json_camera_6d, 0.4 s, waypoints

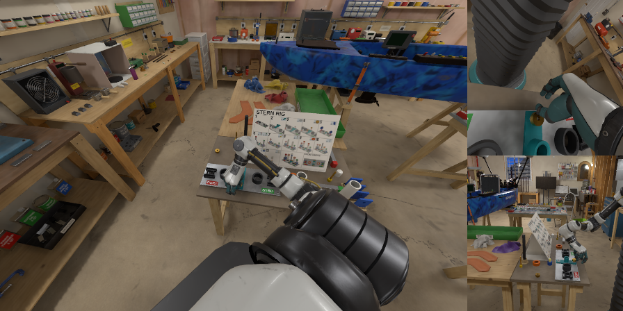R 10 156 736, 0 68 73, -57 60 -56, 22, tips 21 33 123, 23 69 125, 7 70 126, -10 40 65, -22 39 59. Base. Head -41 47. Camera 1546, 0 -68 -73
{"arm": {"position": [0.010, 0.156, 0.736], "rotation": [0.824, 0.412, -0.389, -0.567, 0.602, -0.563], "gripper": 0.022, "thumb": [0.021, 0.033, 0.123], "index": [0.023, 0.069, 0.125], "middle": [0.007, 0.070, 0.126], "ring": [-0.010, 0.040, 0.065], "little": [-0.022, 0.039, 0.059]}, "base": [0.000, 0.000, 0.000], "head": [-0.721, 0.817]}

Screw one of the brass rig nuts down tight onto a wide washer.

{"arm": {"position": [0.011, 0.137, 0.755], "rotation": [0.826, 0.410, -0.386, -0.563, 0.605, -0.563], "gripper": 0.032, "thumb": [0.009, 0.022, 0.124], "index": [0.023, 0.069, 0.125], "middle": [0.007, 0.070, 0.126], "ring": [-0.010, 0.041, 0.065], "little": [-0.022, 0.040, 0.059]}, "base": [0.000, 0.000, 0.000], "head": [-0.717, 0.818]}
